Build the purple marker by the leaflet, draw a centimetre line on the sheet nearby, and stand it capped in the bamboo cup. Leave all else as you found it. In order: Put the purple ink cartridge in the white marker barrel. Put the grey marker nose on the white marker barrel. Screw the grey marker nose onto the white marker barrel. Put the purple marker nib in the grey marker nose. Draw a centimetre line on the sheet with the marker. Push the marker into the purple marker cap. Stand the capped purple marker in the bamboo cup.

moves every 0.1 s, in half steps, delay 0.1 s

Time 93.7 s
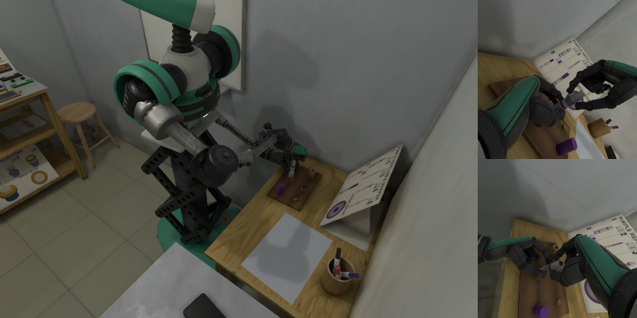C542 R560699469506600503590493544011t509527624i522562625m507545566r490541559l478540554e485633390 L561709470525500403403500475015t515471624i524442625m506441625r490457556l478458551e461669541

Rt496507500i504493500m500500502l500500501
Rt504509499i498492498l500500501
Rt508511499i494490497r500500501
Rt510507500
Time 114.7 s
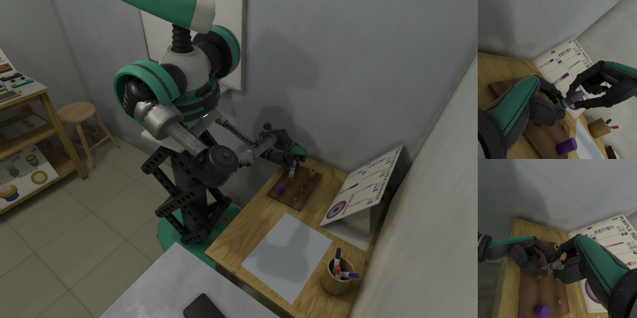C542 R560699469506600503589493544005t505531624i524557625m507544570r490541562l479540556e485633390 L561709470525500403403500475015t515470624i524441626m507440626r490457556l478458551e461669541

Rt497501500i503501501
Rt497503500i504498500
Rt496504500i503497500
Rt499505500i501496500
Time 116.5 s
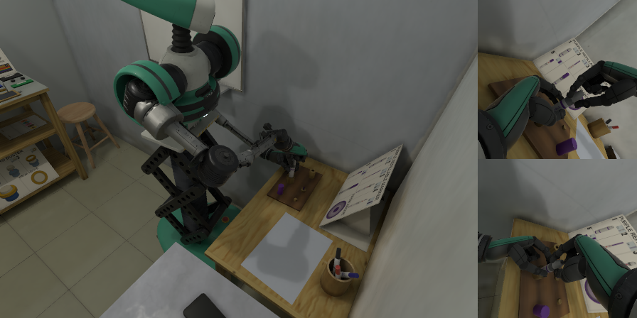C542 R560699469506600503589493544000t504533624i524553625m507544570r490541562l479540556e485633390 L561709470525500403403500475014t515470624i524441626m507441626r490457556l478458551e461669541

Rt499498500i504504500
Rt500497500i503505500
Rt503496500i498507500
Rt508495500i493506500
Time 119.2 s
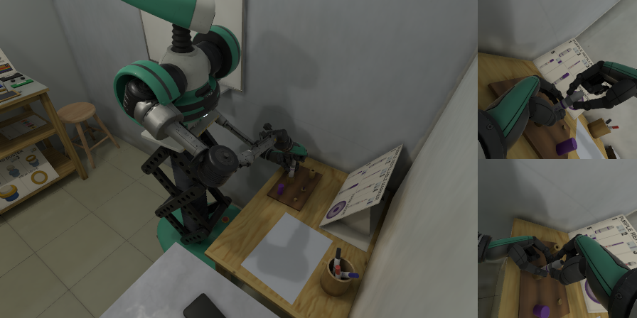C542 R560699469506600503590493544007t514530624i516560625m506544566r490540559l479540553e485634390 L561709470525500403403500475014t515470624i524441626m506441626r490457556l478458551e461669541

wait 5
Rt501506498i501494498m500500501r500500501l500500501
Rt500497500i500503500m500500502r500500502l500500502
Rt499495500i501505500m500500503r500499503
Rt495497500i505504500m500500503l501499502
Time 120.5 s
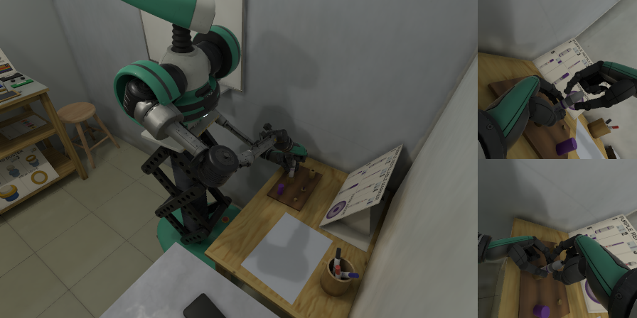C542 R560699469506600503590493544006t501531625i529560625m506544571r490541563l478540557e485634390 L561709470525500403403500475015t515470624i524441626m506441626r490457556l478458551e461669541

Rt505510499i497491498
Rt509511499i494490497m500500501r500500501l501500501
Rt510507500
Ri497495499
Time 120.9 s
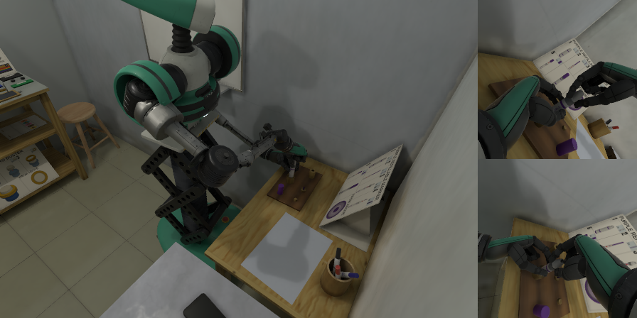C542 R560699469506600503590493544000t503535625i526553625m506544572r490541564l479540558e485634390 L561709470525500403403500475014t515470624i524441626m506441626r490457556l478458551e461669541

Rt509506499i496496498
Rt509507498i495496498
Rt511507498i495496497m500500501
Rt512507498i495496498 Lt501485496i498511496
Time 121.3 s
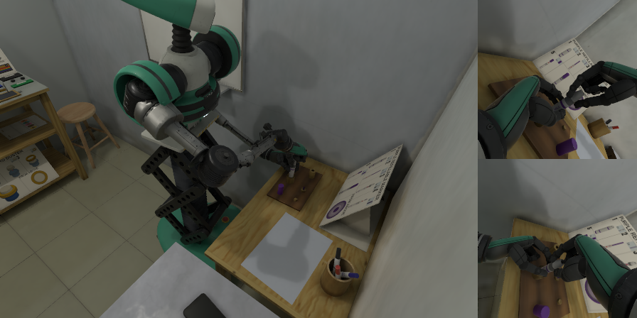C542 R560699469506600504589493544002t505533625i522555625m506544573r490541564l479540558e485634390 L561709470525500403403500475014t515470624i524440626m506441626r490457556l478458551e461669541

Rt512508498i496496498
Rt511509497i496495498r500500501
Rl500500501
Rt502497500i497505501
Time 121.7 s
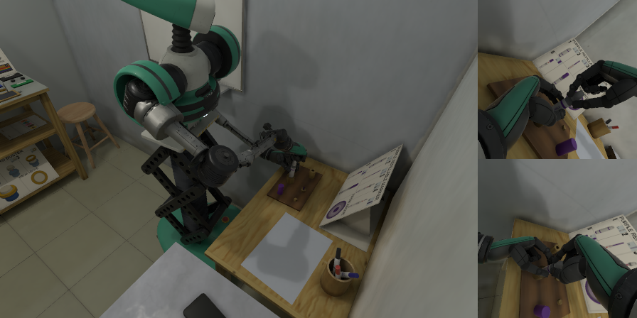C542 R559699470506600504589493544000t517535624i517554624m506544573r490541565l479540559e485634390 L561709470525500403403500475015t515470624i524441626m506441626r490457556l478458551e461669540

Rt499492501i498509501
Rt498491501i498510501
Rt495494500i502506500
Rt490499500i508502500
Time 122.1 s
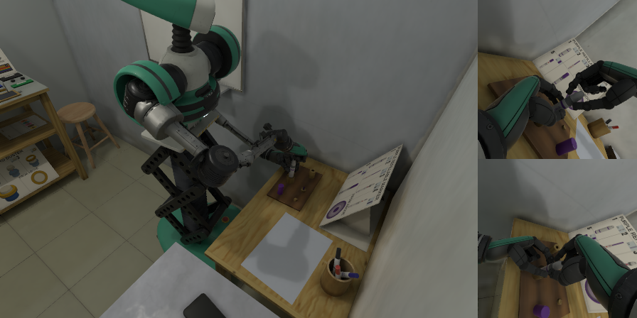C542 R560699469506600503590493544012t515527624i516563625m506544574r490541565l479540559e485634390 L561709470525500403403500475015t515471625i524441626m506441626r490457556l478458551e461669541

Rt486504500i512497500
Rt487507500i512494500
Rt494508500i506493500
Rt502509500i499491499
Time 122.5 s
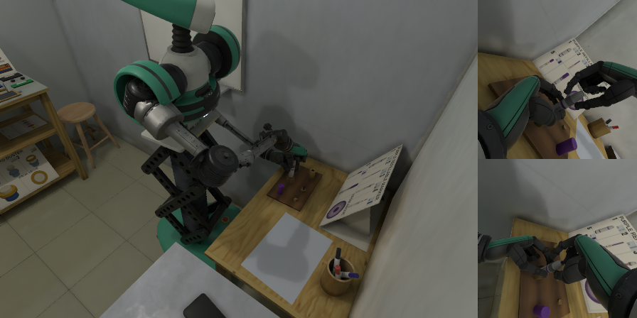C542 R560699469506600503590493544005t500532625i530559625m506544573r490541565l479540559e485634390 L561709470525500403403500475015t515471625i524441626m506441626r490457556l478458551e461669541

Rt508511499i495490498
Rt509511499i494490498
Rt509506499i496495498
Rt509506499
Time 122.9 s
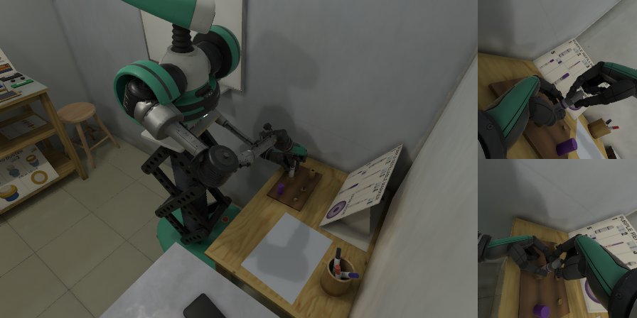C542 R560699469506600503590493544000t503535625i526553625m506544573r490541565l479540559e485634390 L561709470525500403403500475014t515471625i524441626m506441626r490457556l478458551e461669541

Rt510506499i496496498
Rt511507499i496496498
Rt512507498i495496497
Rt513508498i495496498
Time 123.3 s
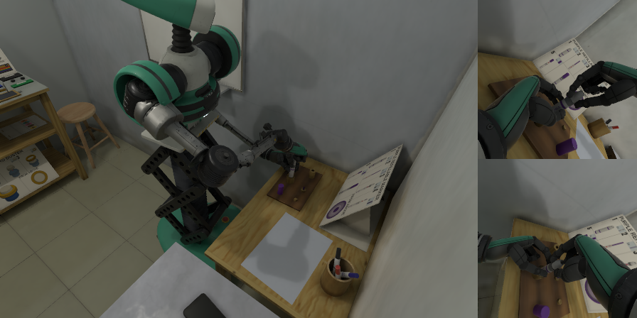C542 R560699469506600503589493544002t504533624i522555625m506544573r490541565l479540559e485634390 L561709470525500403403500475014t515470624i524441626m506441626r490457556l478458551e461669541

Rt513508498i495496498
Rt513509498
hold
Rt508506499i499498499
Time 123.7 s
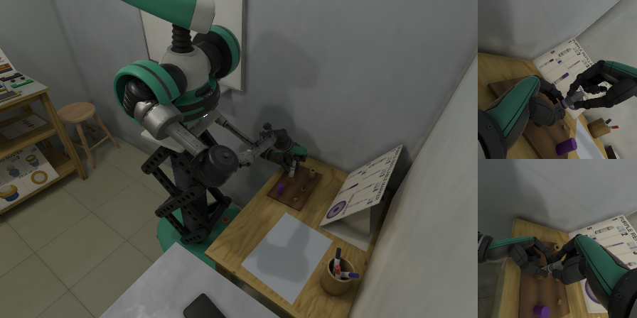C542 R560699469506600503589493544004t509531624i517557625m506544573r490541565l479540559e485633390 L561709470525500403403500475014t515470624i524441626m506441626r490457556l478458551e461669541

Rt507499500i499504500
Rt507495500i499508500
Ri499507501
Rt501497500
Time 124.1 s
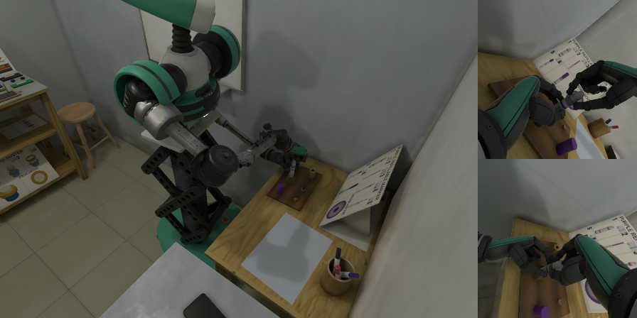C542 R560699469506600503589493544012t516527624i516563625m506544574r490541565l479540559e485634390 L561709470525500403403500475014t515471625i524441626m506441626r490457556l478458551e461669541

Rt499499500
Ri501501500
Rt501500500i500501500
Rt500501500
Ri499502500m500500501r500499501l500499500
R500500500
Rt500496500i500506500
R500498500t500491500i500510500
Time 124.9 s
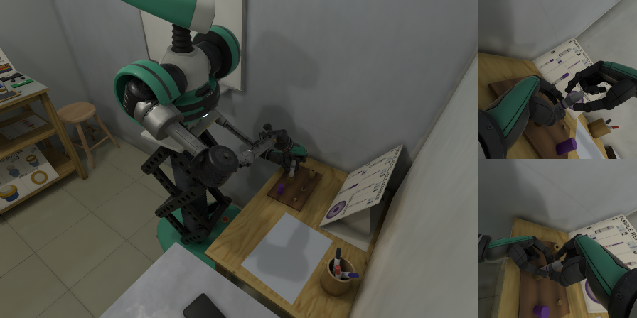C542 R560699469506600503590493544015t515526624i515567626m506544574r490540566l478539559e485634390 L561709470525500403403500475014t515471625i524441626m506441626r490457556l478458551e461669541

R505488496
R510470490
R527470469498500501500
R550492444
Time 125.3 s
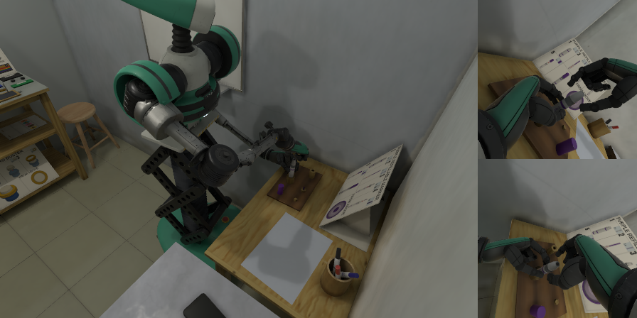C542 R562695467506600503589494544027t515518624i515576626m506544574r490540566l478539559e486631389 L561709470525500403403500475014t515471625i524441626m506441626r490457556l478458551e461669541

R562524433498502504500
R555552440
R537566462498500501500e508512524
R515566483
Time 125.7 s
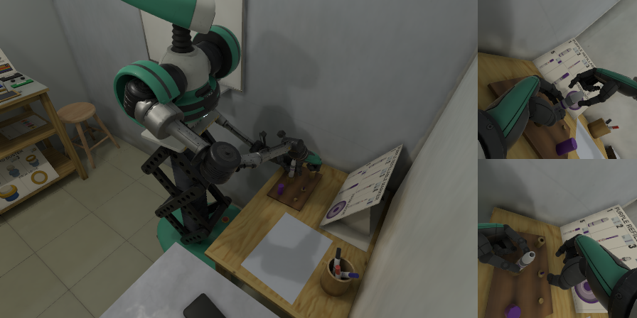C542 R573704455503600502590496544027t515518624i515576626m506544574r490540566l478539559e487631392 L561709470525500403403500475014t515471625i524441626m506441626r490457556l478458551e461669541

R502546496
R497524500
hold
hold
